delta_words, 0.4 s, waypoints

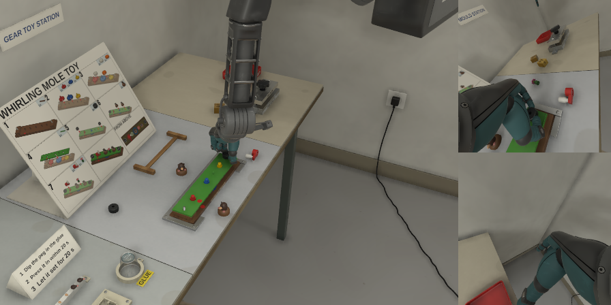R 96 662 1745, -20 95 -25, -13 22 97, 72, tips 15 -12 123, 16 105 124, 6 44 75, -10 40 66. L 3 840 1112, 1 100 1, 37 1 -93, 9, tips 20 -30 106, 18 -63 107, 6 -43 69, -10 -40 61. Base. Camera 862, 1 59 80, 100 -1 0

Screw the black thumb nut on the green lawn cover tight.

R right 0 close 1t500500500i500500500m500500500r500500500 L left 2 ccw 9 open 2t499503500i500497500m500500501r500500501 B500500500
